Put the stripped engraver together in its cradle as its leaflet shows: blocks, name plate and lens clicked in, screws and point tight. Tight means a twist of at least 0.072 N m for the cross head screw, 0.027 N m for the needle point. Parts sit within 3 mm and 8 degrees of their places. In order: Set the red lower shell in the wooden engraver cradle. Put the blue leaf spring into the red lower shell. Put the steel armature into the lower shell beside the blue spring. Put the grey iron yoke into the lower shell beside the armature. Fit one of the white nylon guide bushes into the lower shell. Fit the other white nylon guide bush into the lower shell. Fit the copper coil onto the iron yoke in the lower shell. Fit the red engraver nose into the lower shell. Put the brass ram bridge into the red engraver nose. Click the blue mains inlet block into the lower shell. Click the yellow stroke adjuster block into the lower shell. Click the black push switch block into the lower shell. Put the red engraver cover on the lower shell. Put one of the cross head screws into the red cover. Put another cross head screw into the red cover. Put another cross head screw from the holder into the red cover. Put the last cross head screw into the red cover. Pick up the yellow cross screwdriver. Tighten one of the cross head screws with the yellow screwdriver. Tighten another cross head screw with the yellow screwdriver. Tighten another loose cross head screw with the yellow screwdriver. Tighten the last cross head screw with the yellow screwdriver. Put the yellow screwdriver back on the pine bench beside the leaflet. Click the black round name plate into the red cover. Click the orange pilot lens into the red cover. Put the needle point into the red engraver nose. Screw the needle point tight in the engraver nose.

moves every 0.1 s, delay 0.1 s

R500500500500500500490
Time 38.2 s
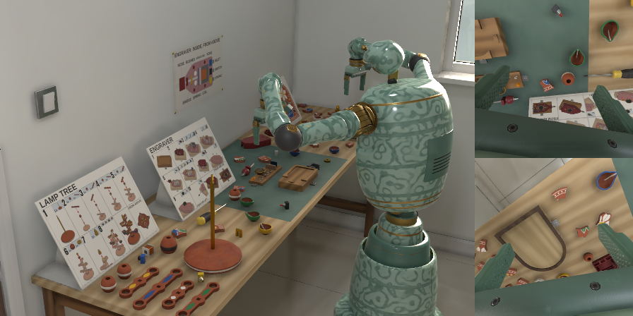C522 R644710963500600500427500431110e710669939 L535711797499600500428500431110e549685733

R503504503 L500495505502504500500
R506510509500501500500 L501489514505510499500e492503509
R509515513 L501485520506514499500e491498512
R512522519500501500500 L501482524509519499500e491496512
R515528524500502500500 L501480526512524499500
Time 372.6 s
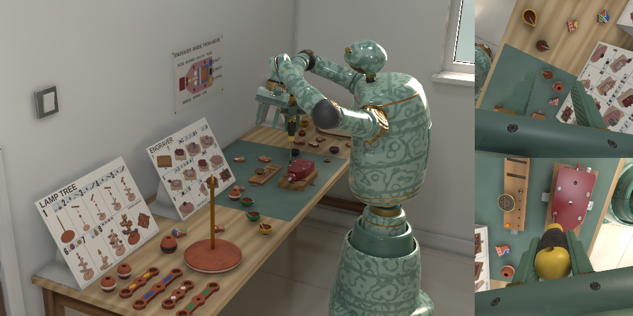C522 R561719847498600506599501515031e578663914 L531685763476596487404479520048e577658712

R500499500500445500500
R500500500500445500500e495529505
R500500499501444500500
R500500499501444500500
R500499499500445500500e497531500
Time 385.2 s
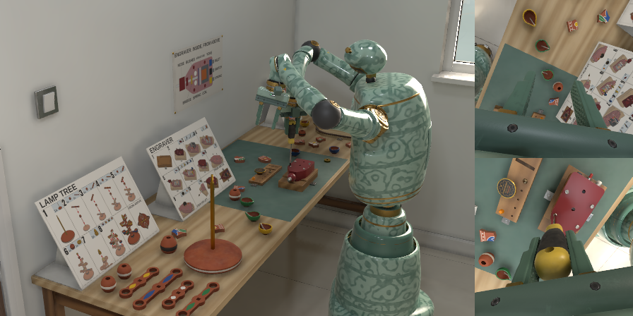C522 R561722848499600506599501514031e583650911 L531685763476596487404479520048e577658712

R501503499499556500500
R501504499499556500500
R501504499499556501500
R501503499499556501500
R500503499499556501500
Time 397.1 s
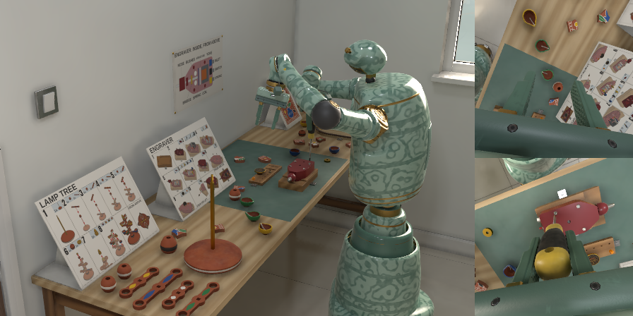C522 R582718853505600497446500416031e578694920 L531685763476596487404479520048e577658712

hold
R500501500
R500504499
R500506499
R501508499
R501507500500502500500
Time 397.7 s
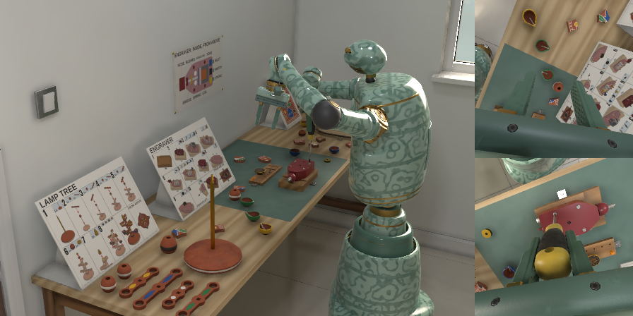C522 R582720853504600497445500416031e578695920 L531685763476596487404479520048e577658712

R501504500500507501500
R500504500501520500500
R499503500501539500500
R499503500501552499500
R499503501501556500500
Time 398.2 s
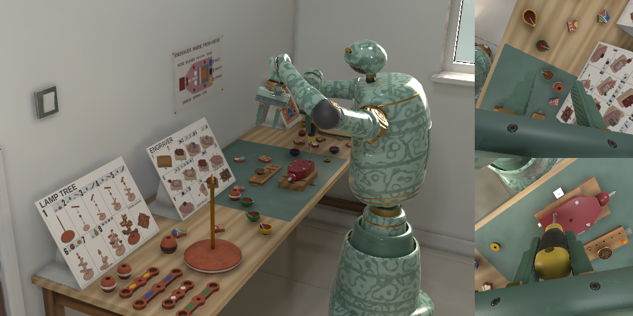C522 R582721852503600496422500437031e579694921 L531685763476596487404479520048e577658712

R499503501501556500500
R499503501501556499500
R499503501501556499500
R500503501502556499500
R500502501502556499500
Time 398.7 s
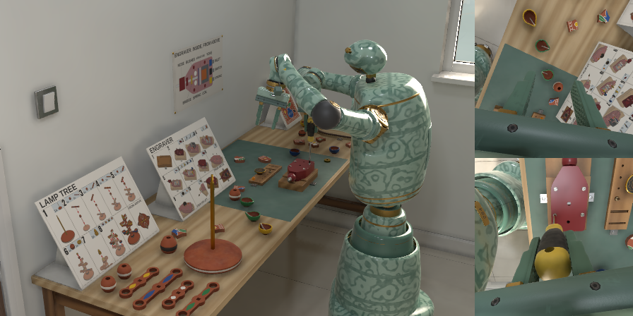C522 R581721852498600494407500535031e581681926 L531685763476596487404479520048e577658712

R501503502501556499500
R501503502501556499500
R501503501501557499500
R501503501501557499500
R501502501500556499500
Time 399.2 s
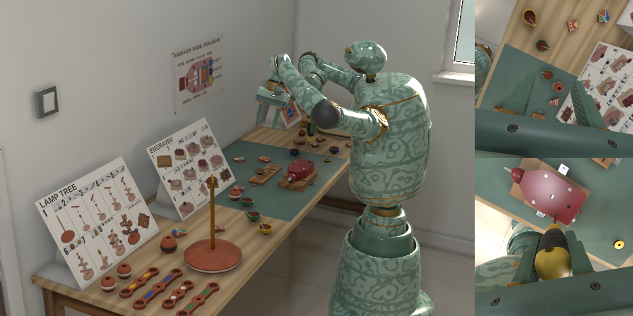C522 R581721853494600499484500599031e584664925 L531685763476596487404479520048e577658712

R501503501500556499500
R501503501500556499500
R502503500500556499500
R502503500500556499500
R501503500500557500500
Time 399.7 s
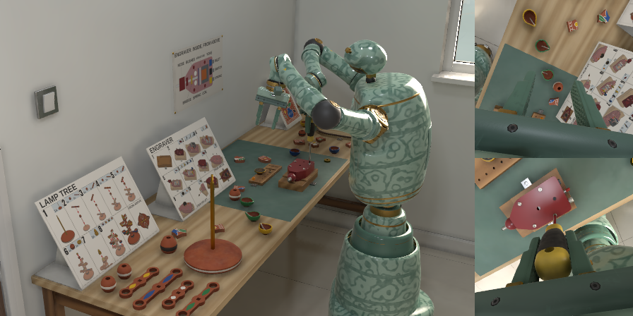C522 R581721853496600504577500564031e588648920 L531685763476596487404479520048e577658712

R501503500500557500500
R501503500500556500500
R501503499500556500500
R501503499500556501500
R501503499500556501500
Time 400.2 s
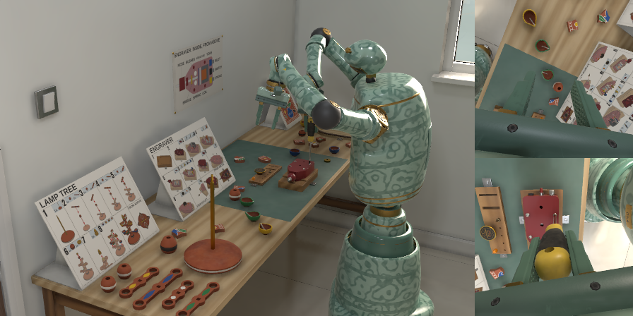C522 R582721853503600505590500456031e596633912 L531685763476596487404479520048e577658712

R500503500500556501500
R500503499500557501500
R500503499500557501500
R500502499500556501500
R500503500501556501500
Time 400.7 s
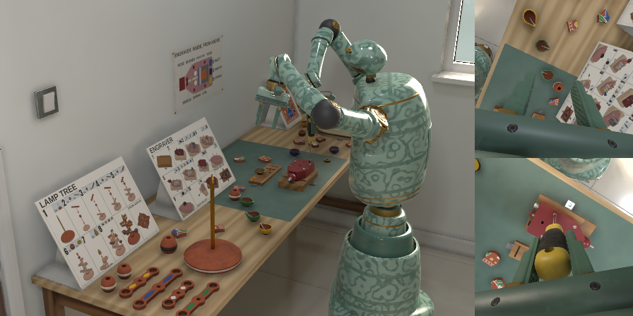C522 R582721852506600501517500401031e603625906 L531685763476596487404479520048e577658712

R499503500501556501500
R499503500501544501500
R500503500501522501500
hold
R500503501501501501500
